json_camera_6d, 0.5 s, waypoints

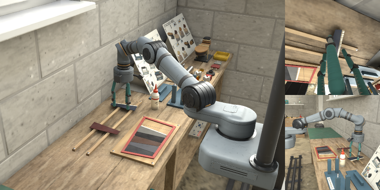R -102 46 1731, -4 91 41, -59 -35 72, 75. Base. Camera 855, 3 -89 -45
{"arm": {"position": [-0.102, 0.046, 1.731], "rotation": [-0.805, 0.215, -0.553, -0.592, -0.354, 0.724], "gripper": 0.075}, "base": [0.000, 0.000, 0.000]}

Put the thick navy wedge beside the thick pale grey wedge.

{"arm": {"position": [-0.102, 0.052, 1.734], "rotation": [-0.805, 0.215, -0.554, -0.592, -0.356, 0.723], "gripper": 0.060}, "base": [0.000, 0.000, 0.000]}
